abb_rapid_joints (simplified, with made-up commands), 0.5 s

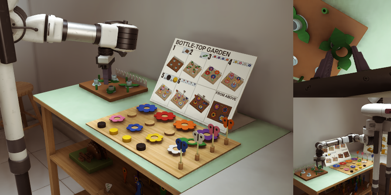R joints 39 80 -98 98 -102 84 -58, 747 93 80, 1 -1 -100, -88 -47 0, 42. Torso joints 683. Base. Camera -360 -993 601, 73 57 -37, 61 -79 0
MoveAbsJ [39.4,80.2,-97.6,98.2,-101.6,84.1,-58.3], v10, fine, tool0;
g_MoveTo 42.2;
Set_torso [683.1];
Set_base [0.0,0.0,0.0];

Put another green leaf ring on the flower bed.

MoveAbsJ [20.9,80.1,-95.3,82.1,-100.0,83.0,-60.2], v300, fine, tool0;
g_MoveTo 33.2;
Set_base [-0.1,-0.1,0.0];
